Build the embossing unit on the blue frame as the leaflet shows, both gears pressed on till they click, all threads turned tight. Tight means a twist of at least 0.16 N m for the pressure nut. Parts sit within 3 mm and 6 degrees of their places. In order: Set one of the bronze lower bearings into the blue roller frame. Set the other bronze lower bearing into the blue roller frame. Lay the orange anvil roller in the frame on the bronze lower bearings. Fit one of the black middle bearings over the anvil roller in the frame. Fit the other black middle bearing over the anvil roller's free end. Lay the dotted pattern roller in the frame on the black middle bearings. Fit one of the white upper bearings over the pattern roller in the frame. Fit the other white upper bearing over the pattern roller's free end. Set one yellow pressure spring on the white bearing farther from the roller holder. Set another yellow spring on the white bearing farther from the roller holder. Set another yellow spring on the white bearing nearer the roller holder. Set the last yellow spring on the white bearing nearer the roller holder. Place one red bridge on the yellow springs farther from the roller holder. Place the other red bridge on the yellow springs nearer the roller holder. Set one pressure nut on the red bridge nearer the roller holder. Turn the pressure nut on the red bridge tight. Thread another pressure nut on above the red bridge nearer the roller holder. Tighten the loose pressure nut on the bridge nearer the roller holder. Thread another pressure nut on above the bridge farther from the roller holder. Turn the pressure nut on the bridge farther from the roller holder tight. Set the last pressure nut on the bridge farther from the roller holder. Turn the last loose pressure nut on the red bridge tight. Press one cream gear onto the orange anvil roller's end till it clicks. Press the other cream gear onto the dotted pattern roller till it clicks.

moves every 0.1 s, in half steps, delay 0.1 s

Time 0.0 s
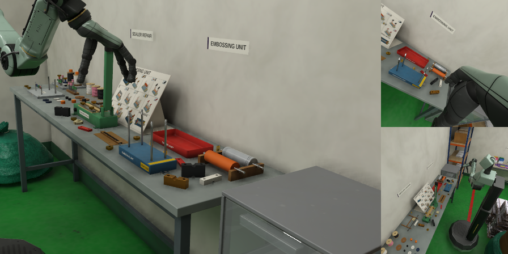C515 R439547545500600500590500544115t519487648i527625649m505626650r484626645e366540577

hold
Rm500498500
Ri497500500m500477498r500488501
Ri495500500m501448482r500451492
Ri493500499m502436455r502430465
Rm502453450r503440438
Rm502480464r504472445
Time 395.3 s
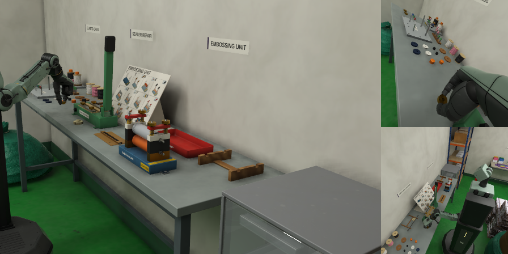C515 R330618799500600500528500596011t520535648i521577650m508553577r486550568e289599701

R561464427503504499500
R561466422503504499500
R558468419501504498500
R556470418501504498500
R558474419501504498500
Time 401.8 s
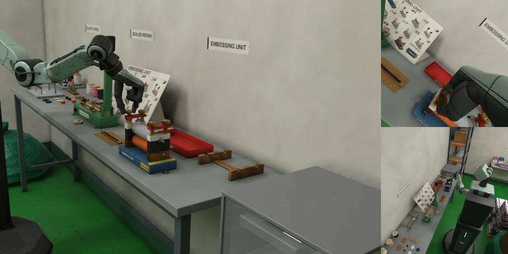C515 R444589626500600500577500564013t520534649i520579651m508554576r486552568e351559638

Rt500499500
R500498500t500495500i499505500m500500501r500500501
Rt500494500i499507499m500499506r500498505
Ri499505499m500499507r500497508
Ri500501500m500500507r500497508
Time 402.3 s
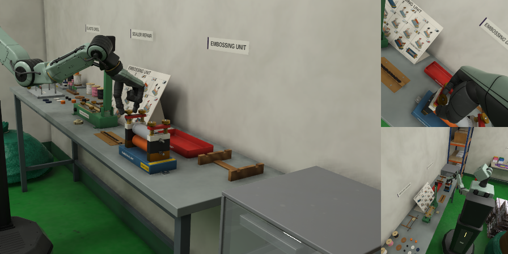C515 R444589626500600500577500564021t520529649i520585650m508554579r486551571e351559638

Rm500500507r500499506
Ri500499500m500500503r500500504
Rm500500503
Rm500500502
R500498500
Rm499500502
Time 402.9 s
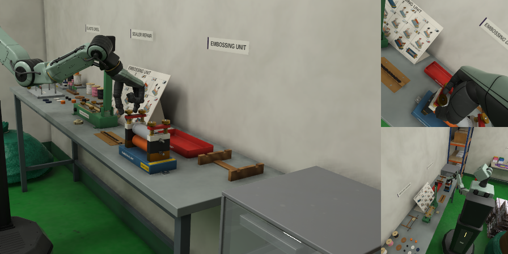C515 R444589626500600500577500564022t520528649i520585650m508553587r486549579e351559638

R500498491
R497498477m500499502
R492500464
R486500459
R473500466t499500500
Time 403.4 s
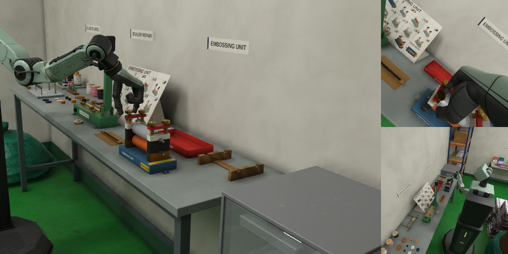C515 R443589621500600500577500564023t520528649i519587650m508552590r486549579e351558635

R457498479i501494499
R453500503i501492499
R458502531i501492499
R480502546
R507502547499498502500i500501500
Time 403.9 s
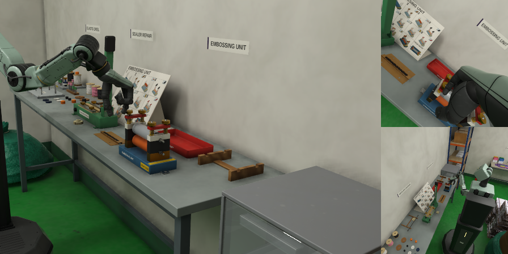C515 R434588618500600500577500564021t519527649i520582649m508552590r486549579e345564634

R528502536i499503501
R540500518i499506501
R544500495i498507501
R539500471i498507501
R520500456
